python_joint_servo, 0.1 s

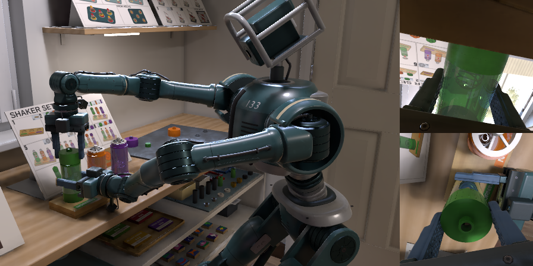R joints 98 17 -87 52 93 -98 144, 602 -140 168, 0 0 -100, -95 31 0, 59. L joints 85 1 -122 75 -31 -48 -44, 611 -146 90, 80 -60 0, 60 80 -1, 57. Torso joints 273. Base. Camera 530 1021 558, -26 -93 -28, -96 26 1
right.servo_j([1.705, 0.290, -1.516, 0.913, 1.615, -1.718, 2.512])
right.gripper.move(0.059)
left.servo_j([1.485, 0.020, -2.130, 1.315, -0.541, -0.834, -0.761])
left.gripper.move(0.057)
torso.move(0.273)
base.move(0.000, 0.000, 0.000)

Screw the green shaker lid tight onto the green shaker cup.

right.servo_j([1.704, 0.291, -1.531, 0.912, 1.628, -1.712, 2.891])
right.gripper.move(0.049)
left.servo_j([1.479, 0.017, -2.134, 1.310, -0.550, -0.840, -0.763])
left.gripper.move(0.048)
torso.move(0.275)
